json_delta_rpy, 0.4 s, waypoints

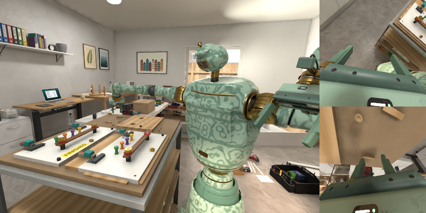R 381 -681 91, -14 -43 -89, 95 -30 0, 46. L 369 372 254, 54 -22 -81, -38 -92 -1, 110. Base. Camera 809 489 376, -57 -80 -20, -81 58 2

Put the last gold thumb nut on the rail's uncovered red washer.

{"right": {"position": {"x": -4.7, "y": -152.9, "z": -11.9}, "rotation": {"roll": -8.4, "pitch": 2.3, "yaw": 7.7}}, "left": {"position": {"x": 0.3, "y": 0.0, "z": 0.0}}, "base": {"forward": 0.0, "left": -0.1, "turn_left": 0.0}}
